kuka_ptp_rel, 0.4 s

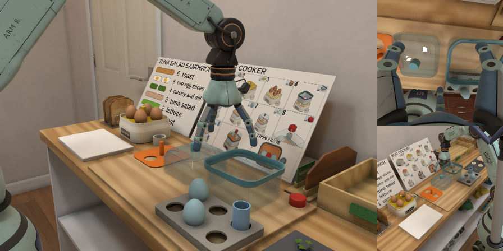R joints 16 24 91 3 57 97, 497 -137 120, 0 1 -100, -41 -91 -1, 142, tips 0 -82 146, 71 41 147, -71 41 147. Torso joints 280. Base. Camera -43 -716 395, 58 76 -30, 80 -60 0

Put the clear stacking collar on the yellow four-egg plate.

PTP_REL {A1 7.52, A2 4.09, A3 -5.40, A4 0.95, A5 1.35, A6 -6.58}
